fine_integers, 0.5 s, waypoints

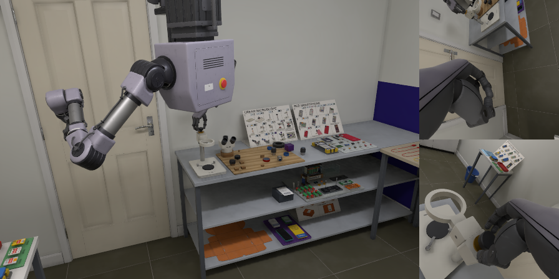R 474 -527 1037, 0 -1 -100, 13 99 -1, 44, tips 15 17 124, 23 76 125, 5 76 125, -11 40 66, -27 37 59. L 459 350 1212, 34 25 -90, -10 97 23, 0, tips 15 -40 108, 21 -51 109, 5 -44 68, -12 -41 61, -27 -38 55. Base. Camera -845 940 1639, 61 -72 -33, -77 -63 -5
47392,-52750,103700,-2013,-31331,134,4369,1488,1721,12391,2309,7571,12504,500,7608,12526,-1129,3985,6557,-2700,3737,5923,45897,35011,121186,-843,27569,3505,0,1506,-4037,10785,2117,-5059,10931,500,-4357,6810,-1151,-4113,6085,-2729,-3840,5520,0,0,0

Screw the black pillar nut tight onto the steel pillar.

47465,-52680,103811,-2748,-31362,-28,3243,1490,1998,12397,2275,6815,12504,500,6712,12526,-1152,4002,6490,-2714,3773,5899,45908,35008,121186,-843,27566,3502,0,1589,-4163,10734,2114,-4939,10849,500,-4354,6861,-1137,-4117,6135,-2706,-3847,5513,6,-22,0
